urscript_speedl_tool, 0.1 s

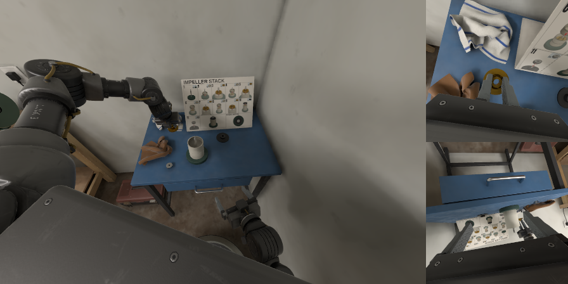R 73 587 210, -34 47 82, -92 0 -38, 110. L -225 552 581, -2 90 43, 100 0 6, 21. Base. Head 18 50. Camera 1457, 0 77 64, 100 0 0

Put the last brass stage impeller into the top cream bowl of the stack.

speedl(in_tool([0.000, 0.000, 0.000, 0.00, 0.00, 0.00]), a=5) # right
rq_move(0) # right
speedl(in_tool([0.029, 0.063, -0.193, -0.14, -0.03, 0.31]), a=5) # left
rq_move(220) # left
set_base([0.000, 0.000, 0.00])
set_head([0.00, 0.00])
